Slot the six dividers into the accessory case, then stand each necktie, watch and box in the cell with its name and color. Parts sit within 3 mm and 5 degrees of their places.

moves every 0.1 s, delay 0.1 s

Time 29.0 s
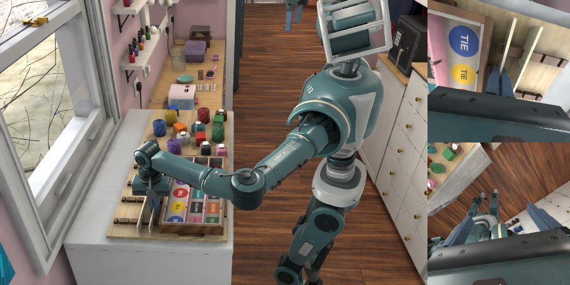C535 R579609605501600500547500588110e642589625 L454707452500600499400500505003e521654418

L500474500500499500500
L502470500500494500500
L503474500500489500500
L506481499500485500500
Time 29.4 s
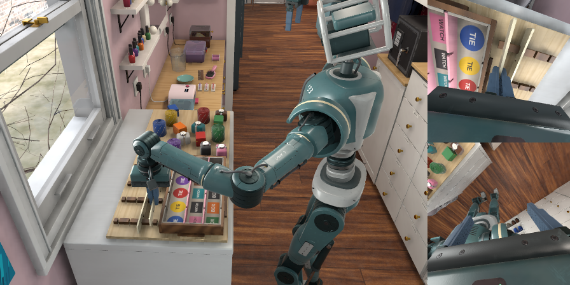C535 R579609605501600500547500588110e642589625 L455697452500600499400500499003e521653418

L509487499500482500500
L512492499500481500500
L514495499500481500500
L515497498501481500500
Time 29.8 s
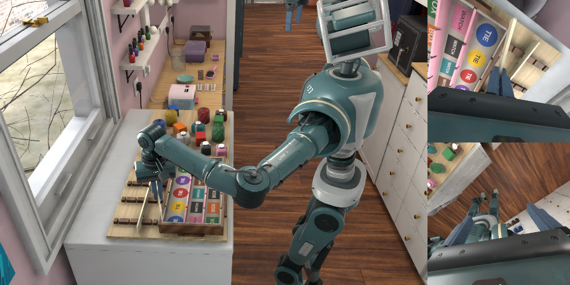C535 R579609605501600500547500588110e642589625 L459692451500600499404500473003e523651416

L514497499501481500500
L514498499500481499500
L514499499500481499500
L515499499500482500500
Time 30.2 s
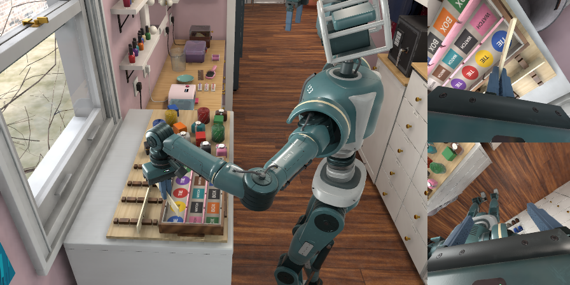C535 R579609605501600500547500588110e642589625 L465691450501600500416500447003e527649412

L515499499500482500500
L515500499500481500500
L514501499500481500500
L514501498500481500500
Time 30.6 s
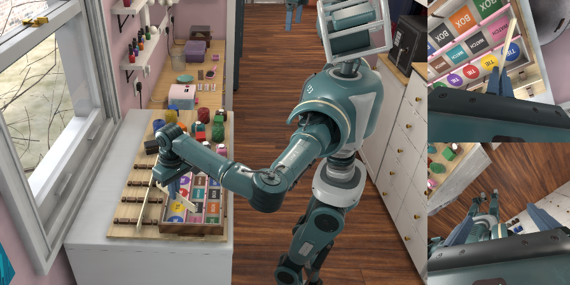C535 R579609605501600500547500588110e642589625 L471691450500600499434500425003e532647408

L514501498501481500500
L514501499500481500500
L514502499500481499500
L514504499500481499500
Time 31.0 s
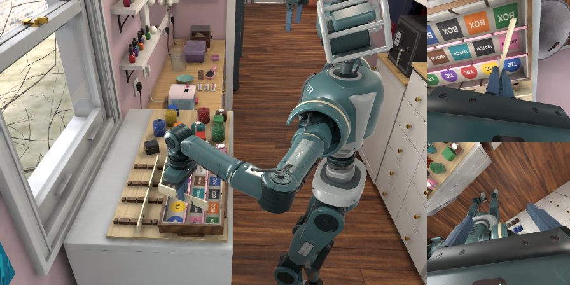C535 R579609605501600500547500588110e642589625 L477691449500600500457500410003e537644405

L514505499500481500500
L512506499500482500500
L510508499500483500500
L506508499500487500500
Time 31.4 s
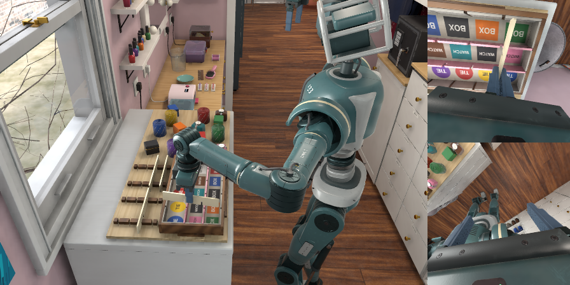C535 R579609605501600500547500588110e642589625 L483694449500600500484500401003e542641402

L503506499500491500500
hold
L500501500500499500500
hold
